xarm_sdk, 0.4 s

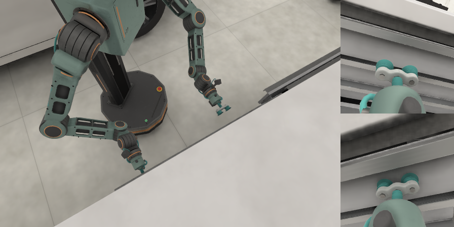R 401 -571 37, 76 -66 0, -66 -76 -1, 0. L 641 -157 40, 76 -65 1, -65 -76 1, 40. Camera 484 -573 840, -10 37 -92, 95 33 3
right.set_servo_cartesian([401.5, -570.6, 37.0, -72.3, -89.5, -148.6])
right.set_gripper_position(0)
left.set_servo_cartesian([641.3, -156.5, 40.2, 43.1, -89.5, 96.3])
left.set_gripper_position(850)

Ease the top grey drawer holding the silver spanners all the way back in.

right.set_servo_cartesian([417.9, -581.8, 35.8, -71.2, -89.5, -149.7])
right.set_gripper_position(850)
left.set_servo_cartesian([642.0, -156.4, 39.6, 48.8, -89.5, 90.6])
